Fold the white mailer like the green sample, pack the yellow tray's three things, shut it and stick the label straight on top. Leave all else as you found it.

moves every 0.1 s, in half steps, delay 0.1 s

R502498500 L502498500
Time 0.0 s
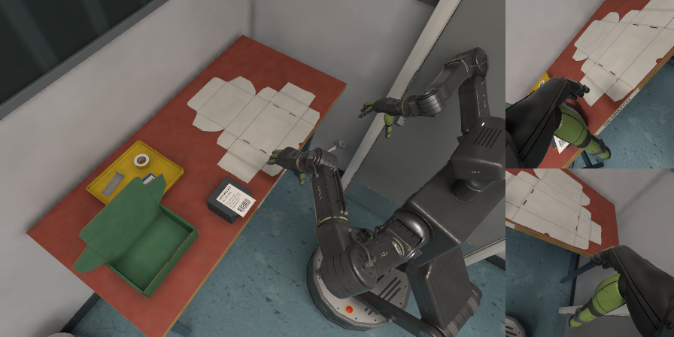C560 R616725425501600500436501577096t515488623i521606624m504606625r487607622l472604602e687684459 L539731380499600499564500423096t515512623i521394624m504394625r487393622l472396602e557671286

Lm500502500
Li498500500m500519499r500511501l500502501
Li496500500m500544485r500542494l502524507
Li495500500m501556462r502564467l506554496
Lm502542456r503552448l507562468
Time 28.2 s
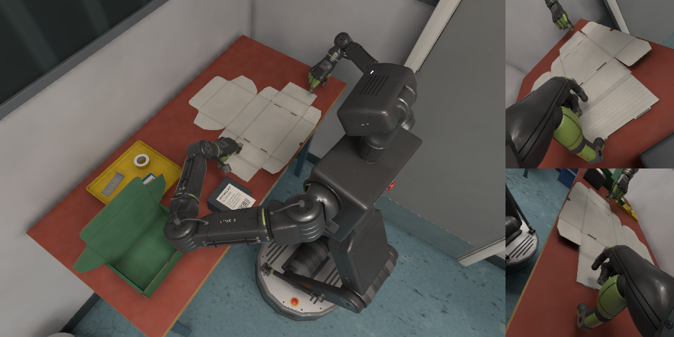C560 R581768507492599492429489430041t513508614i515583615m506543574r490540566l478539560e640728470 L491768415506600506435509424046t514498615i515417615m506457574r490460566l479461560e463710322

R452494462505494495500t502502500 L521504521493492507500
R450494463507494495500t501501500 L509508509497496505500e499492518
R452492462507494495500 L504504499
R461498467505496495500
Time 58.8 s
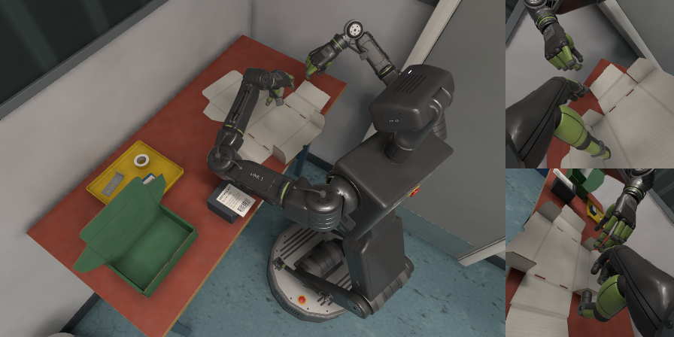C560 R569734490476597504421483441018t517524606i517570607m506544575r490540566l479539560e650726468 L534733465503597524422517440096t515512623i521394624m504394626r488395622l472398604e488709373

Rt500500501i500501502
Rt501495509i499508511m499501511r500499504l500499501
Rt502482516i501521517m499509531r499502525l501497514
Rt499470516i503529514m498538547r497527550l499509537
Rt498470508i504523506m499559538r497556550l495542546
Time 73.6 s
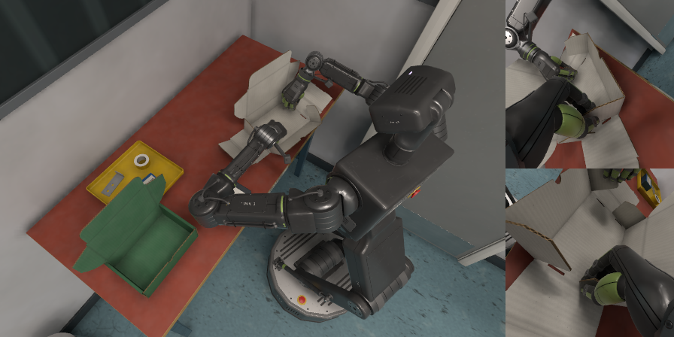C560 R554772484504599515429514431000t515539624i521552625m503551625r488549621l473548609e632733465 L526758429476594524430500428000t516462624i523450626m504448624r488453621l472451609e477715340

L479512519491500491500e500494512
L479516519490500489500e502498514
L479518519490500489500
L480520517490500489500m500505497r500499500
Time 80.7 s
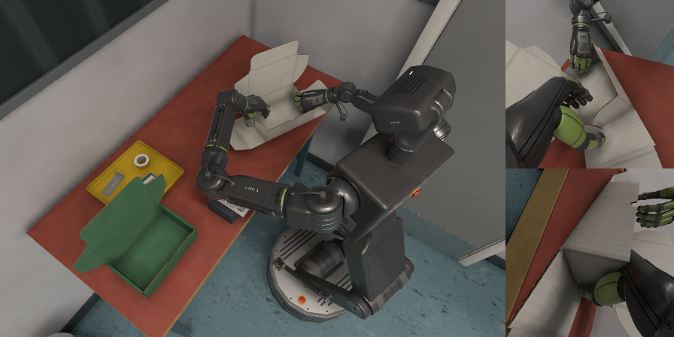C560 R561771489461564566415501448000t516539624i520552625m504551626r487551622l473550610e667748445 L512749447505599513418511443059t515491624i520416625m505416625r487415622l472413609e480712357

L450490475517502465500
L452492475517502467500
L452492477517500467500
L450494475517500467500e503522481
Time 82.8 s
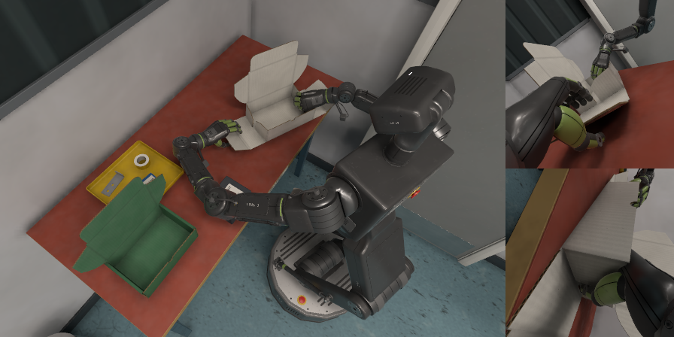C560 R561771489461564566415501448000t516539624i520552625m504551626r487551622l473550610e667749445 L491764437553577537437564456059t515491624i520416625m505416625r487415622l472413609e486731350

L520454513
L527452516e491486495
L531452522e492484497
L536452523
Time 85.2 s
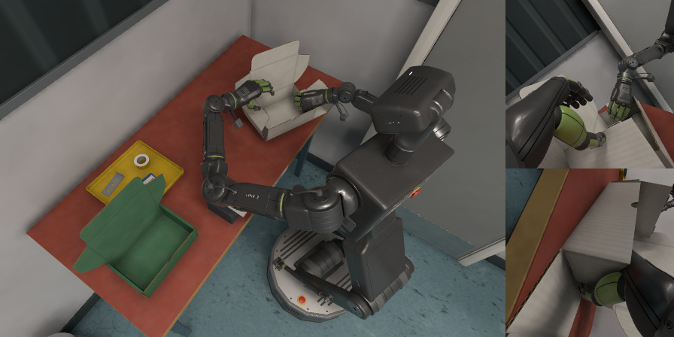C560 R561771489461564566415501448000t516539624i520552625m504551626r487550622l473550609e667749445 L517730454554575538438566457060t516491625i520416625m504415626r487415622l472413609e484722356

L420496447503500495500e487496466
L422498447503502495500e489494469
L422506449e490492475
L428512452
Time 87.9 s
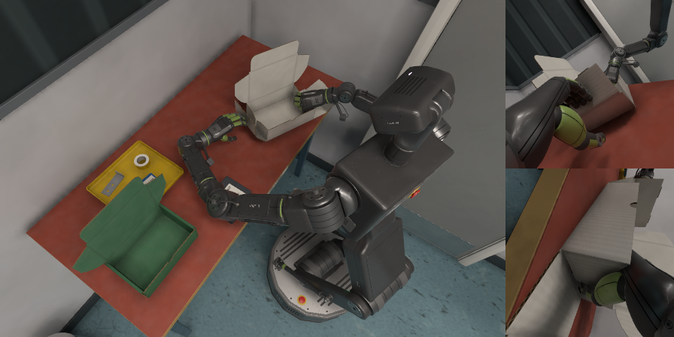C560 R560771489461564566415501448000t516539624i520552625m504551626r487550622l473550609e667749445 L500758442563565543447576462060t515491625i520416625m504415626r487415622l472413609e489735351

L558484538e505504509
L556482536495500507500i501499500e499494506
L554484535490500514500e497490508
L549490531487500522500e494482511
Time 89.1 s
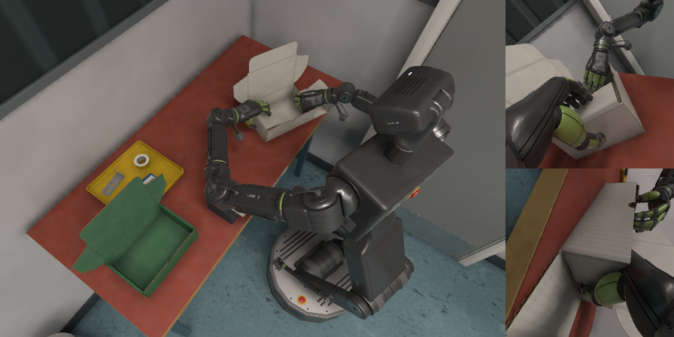C560 R560771489462564566414502449000t516539624i520552625m504551626r487550622l473550610e666749445 L518757453541587529429550450061t515491625i521415625m504414625r487415622l472413609e486726357

L503508510492502513500
L505516518483504525500i499500500r500505500l500505500
L506518515482504531500t500496500r500505500l500505500
L505518509487502534500t500496500m500500499r500505500l500505500
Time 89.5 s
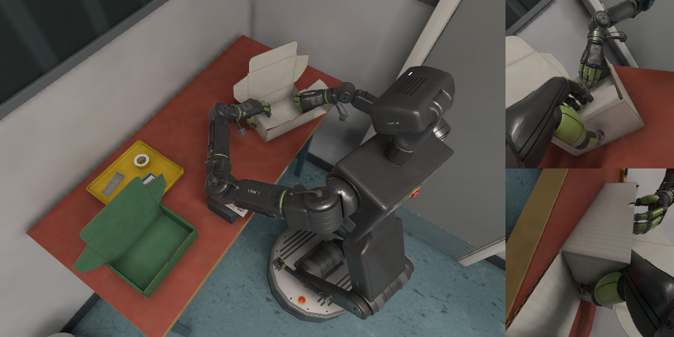C560 R560771489462564566414502449000t516539624i520552625m504551626r487550622l473550610e666749445 L517759455531593521423537448056t515487625i521417625m504414626r488420622l473419609e487724361

L505516503495498535500r500500499l500505500
L502516502503498534500t500496500r500499500l500505500
L498514500511498531500t500496500r500498500l500505500
L498514500518498528500t500496500l500505500
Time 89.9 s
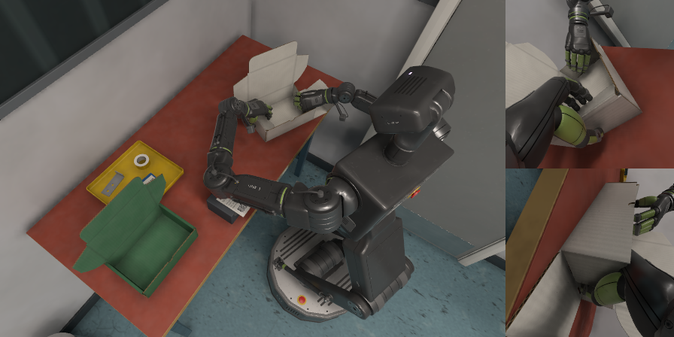C560 R560771489462564567414502449000t516539624i520552625m504551626r487550622l473550610e666749445 L517763456507598520417516447052t515482625i521415625m504414625r487421622l473426609e485718363

L496512499524498525500t500496500l500505500
L494510499525498521500t500496500i500501500l500505500e487502467
L492510499527500516500t500496500l500505500
L492508499528502514500t500496500i500501500l500505500
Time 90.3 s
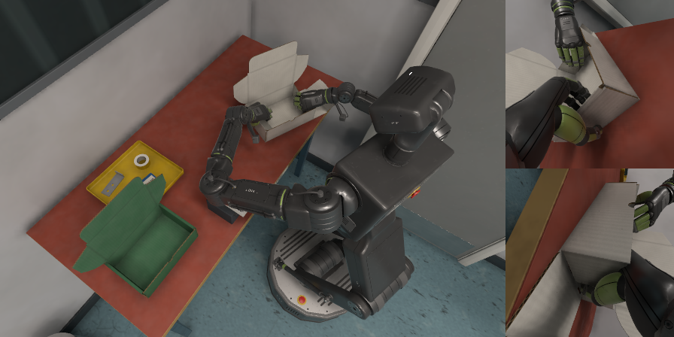C560 R560771489462564567414502449000t516539624i520552625m504551626r487550622l473550610e666749445 L514766457489591539415512449048t515477625i521413625m504414625r488421622l473433609e482719355

L492508499530502514500t500496499l500505500
L492506501528504512500t500496499l500505500
L490506503525504508500t500497500i500502500l499500500
L490508503523504507500l500499500
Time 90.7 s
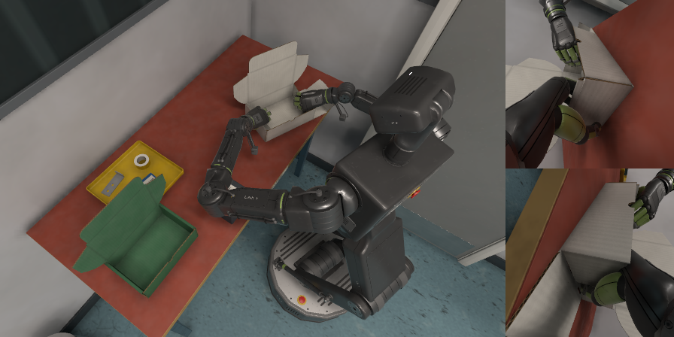C560 R560771489462564567414502449000t516539624i520552625m504551626r487550622l473550610e666749445 L513766457484581556412514454045t515473624i521412625m504414625r488421622l472436609e482722350

L492506503518508501500l500499500
L494502503516510496500t500497500
L494502503515510492500
L494502503513510492500t499497500
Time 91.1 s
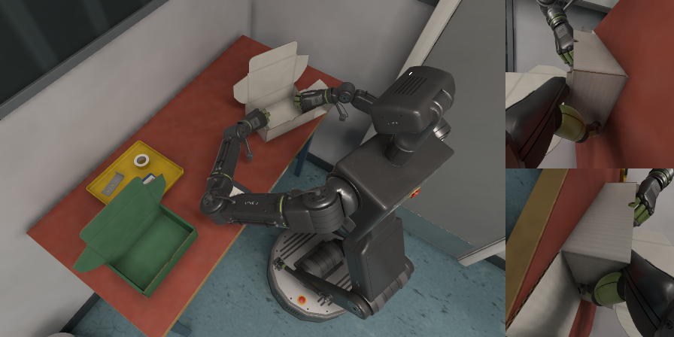C560 R560771489462564567414502449000t516539624i520552625m504551626r487550622l473550610e666749445 L512767458488573567410521462043t516471624i521411625m504414625r488421622l472435609e483727346

L496502501507508495500t499498500i500502500
Lt500498500
L498504500t500498500
Lt500500499i500504500r500498500l500485500
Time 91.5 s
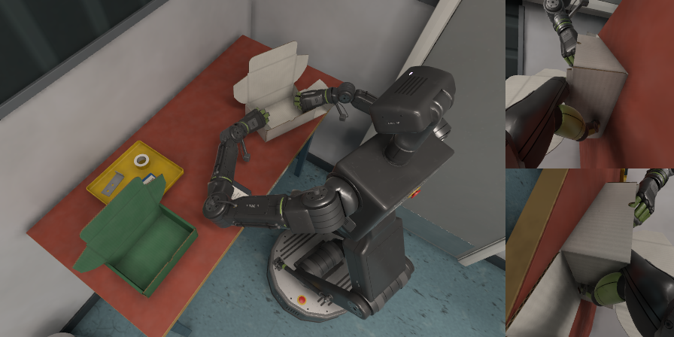C560 R560771489462564567414502449000t516539624i520552625m504551626r487550622l473550610e666749445 L512766459493570571409526466040t515468624i521411625m504414625r488421622l472435609e485731345

Lt501491497i500509501m500503500l500482500
Lt502481492i500515500m500507499r500499500
Lt503474489i500519499m500509499r500503500
Ll501500500
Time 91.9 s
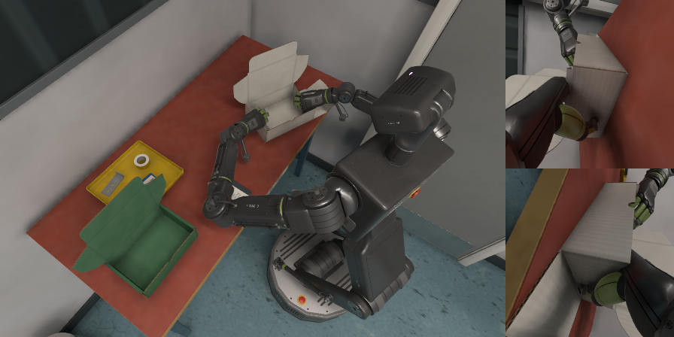C560 R560771489462564567414502449000t516539624i520552625m504551626r487550622l473550610e666749445 L511767459493570571409525466030t516462622i521416625m504419624r487419622l472418610e485731345

Lt503478490i500514498m500505499r500504499l500501500
Lt503478490i499514498r500504499
Lm500503500r500504500
Lt503477490m500503500r500503500
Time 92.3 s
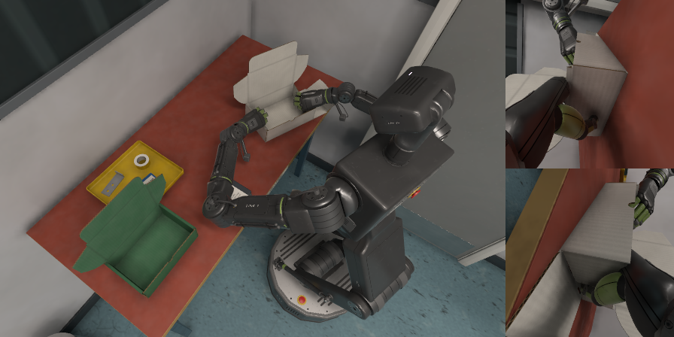C560 R560771489462564567414502449000t516539624i520552625m504551626r487550622l473550610e666749445 L511767459492571570410525465023t516460622i521420625m504423624r488425621l472418610e485731345

Lt502480492i500512499r500500501
L504510501502502500500t502483493i500510499m500502500r500497500
L506520501500500502500t501485494i500509499m500501500
L506526501497496507500t501487495i500508499
L508532503493494509500r500501500e495488509
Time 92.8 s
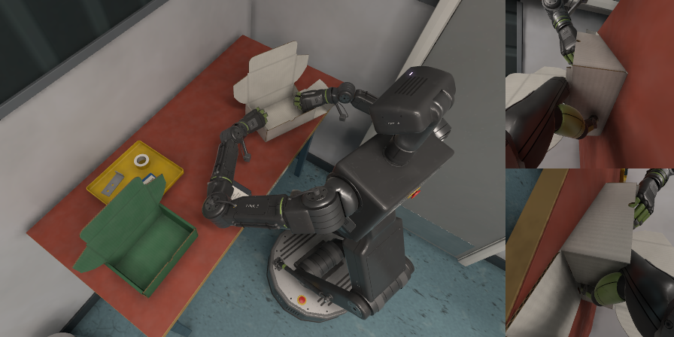C560 R560771489462564567414502449000t516539624i520552625m504551626r487550622l473550610e666749445 L511767459491571570410524464023t515460622i521420625m504423624r488423621l472418610e485731345

L511538505494494513500t502489496m499500500r500502500
L511542505494492515500t502489496m500501500
L513546504496492513500m500501500r500502500
L513550504497496510500r500502500
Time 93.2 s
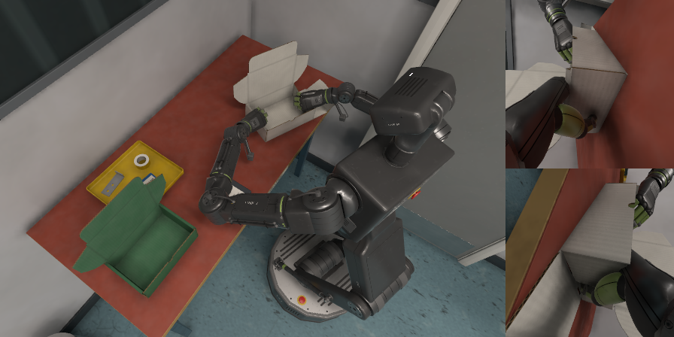C560 R560771489462564567414502449000t516539624i520552625m504551626r487550622l473550610e666749445 L511767458482574565412517456020t514458622i521424624m504424624r488425621l472418610e482725347

L511550505499498510500i500504500
hold
Lr500499500
Li500501500
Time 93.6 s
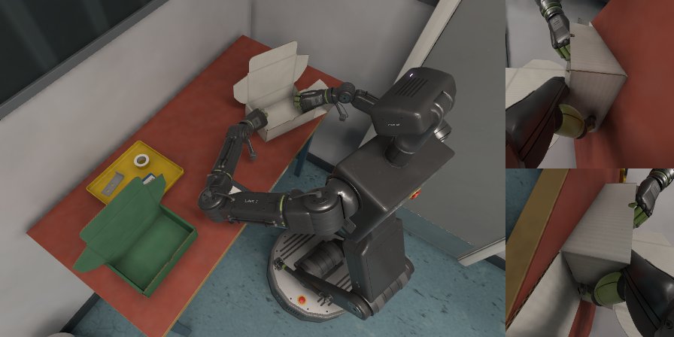C560 R560771489462564567414502449000t516539624i520552625m504551626r487550622l473550610e666749445 L511768458480575563413515454018t512459622i521428624m504424624r488426621l472418610e482724348

hold
Lt505488496
Lr500501500
hold
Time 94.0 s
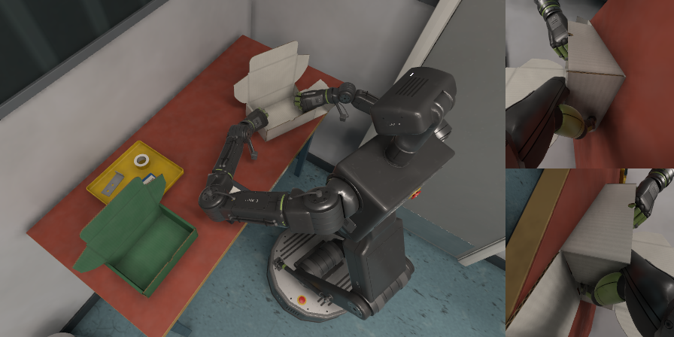C560 R561771489462564567414502449000t516539624i520552625m504551626r487550622l473550610e667749445 L512769459479575563413515454018t512459622i521428625m504424624r488425621l472418610e482724348

hold
hold
Lr500499500
Lt505483493i500504499m500502500
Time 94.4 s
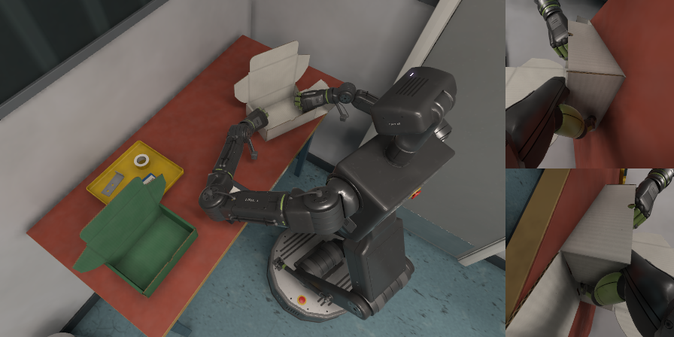C560 R561771489461564567414502448000t516540624i520552625m504551626r487550622l473550610e667749445 L512769459479575563413515454018t512459622i521428625m504424624r488426621l472418610e482724348

Lt507472486i500511498m500506499r500501500l500501500
L506538499t507471485r500502500
L506530499505504505500t507470484i499513497m500506498r500504499
L506522497505506505500i499514497m500505499r500504499l500501500
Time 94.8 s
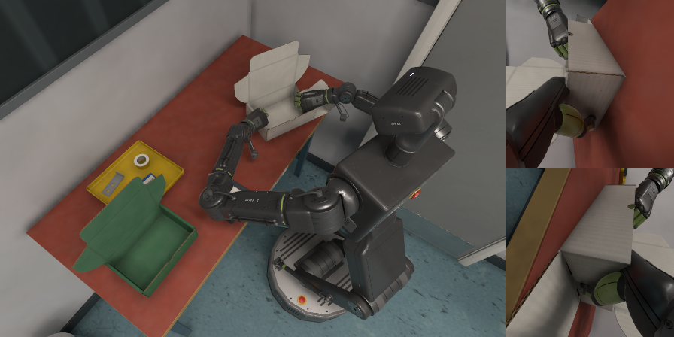C560 R561771489461564566414502448000t516540624i520553625m504551626r487550622l473550610e667749445 L511769459479575563413515453014t512457622i521428625m504428624r488427621l473419610e482724348

L504514497505506503500t507470484r500504499
L504504497507506503500r500503500
L504496497508508501500l500501500
L506492499i500511497r500500501
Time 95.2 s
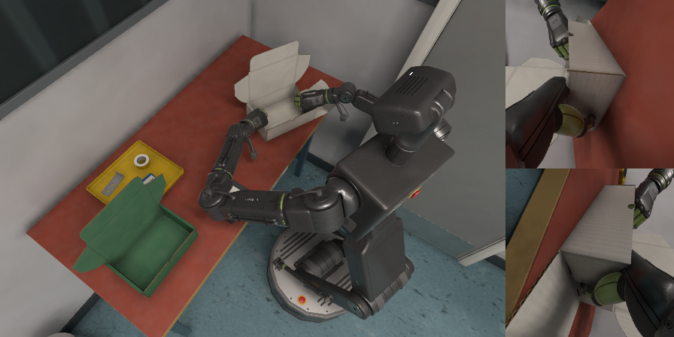C560 R561771489461564566414501448000t516540624i520553625m504551626r487550622l473550610e667749445 L511768459479575563412514454011t513456622i521431625m504430624r488430621l473420609e482724347

L506492499t506469483i500512497m500505499r500503500
L510494499t504470484r500504499l500501500
Rt501521491i499486494m501493496l500499499 Lm500505499
Lt503471484i499510497r500504499
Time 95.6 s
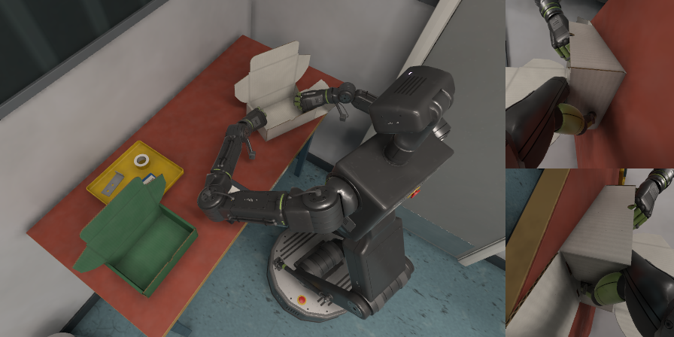C560 R561771489461564566415501448000t516540624i520553625m504551626r487550622l473550610e667749445 L510768459480574564412515455004t515453622i521434624m504432624r487431621l473421609e482724347

Lt503471483l500501500
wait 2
L512498500
L512502500
L512508500
L512516500t502471483i500510497r501504499l500501500
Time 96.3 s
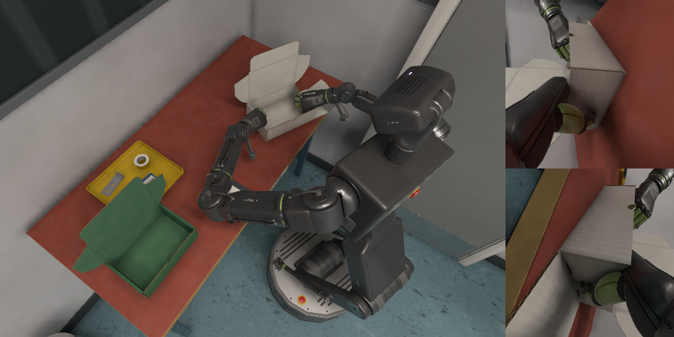C560 R561771489461564566415501448000t516540624i519553625m505551626r487550622l473550609e667749445 L510768459480574564412515455004t515453622i520434624m504433624r487431621l473422609e482724347

L512524500e506514499
L512530500e506514499
Lt506471483i500511497l500501500
Rl501500500
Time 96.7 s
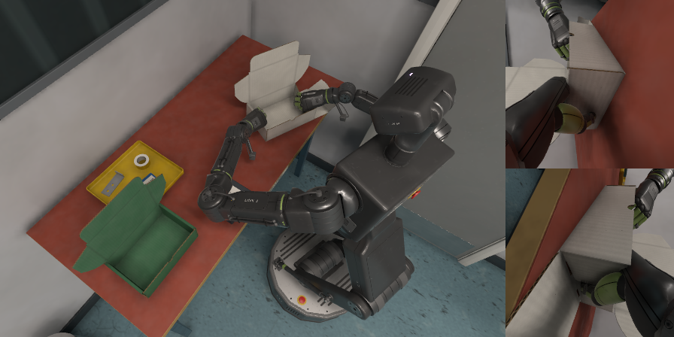C560 R561771489461564566415502448000t516540624i519553625m505551626r487550622l473550609e667749445 L510768459480574565412516455004t513453622i521434624m504433624r488431621l473423609e482724347

L510528501
hold
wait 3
L512524500
L512518500
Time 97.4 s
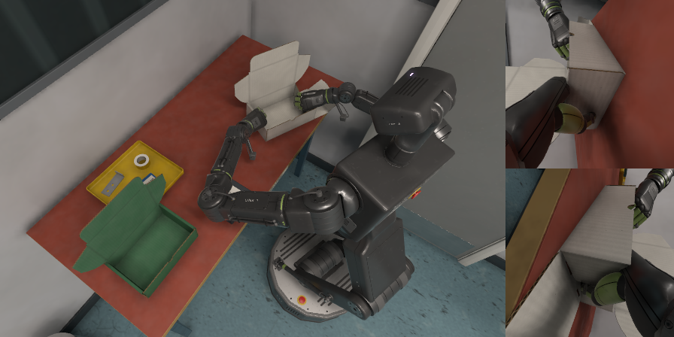C560 R561771489461564566415502448000t516540624i519553625m505551626r487550622l473550609e667749445 L510768459480574565412516455004t514453622i521435624m504433624r488431621l473423609e482724347

L512514500
L512508500
hold
hold
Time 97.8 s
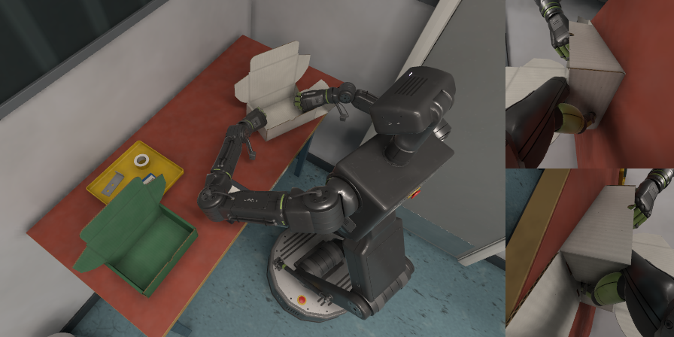C560 R561771489461564566415501448000t516540624i519553625m505551626r487550622l473550609e667749445 L510768459480574564412515455004t514452622i521434624m504433624r488431621l473423609e482723347

hold
L512510500
L512516500
L512522500
L512528500502504502500
